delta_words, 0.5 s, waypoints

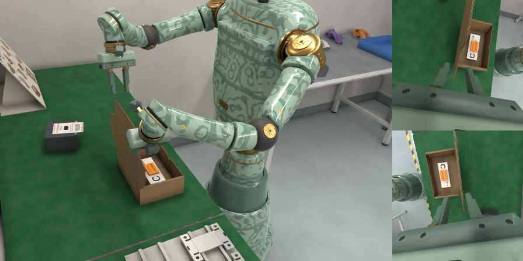R -211 544 1070, 11 97 -23, -84 -4 -54, 36. L -111 626 849, -24 84 48, 90 0 44, 36. Base. Camera 880, 4 54 84, 100 -7 0

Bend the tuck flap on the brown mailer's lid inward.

R left 12 down 3 away 3 tipaway 3 cw 5 L right 1 tipaway 0 B500500500
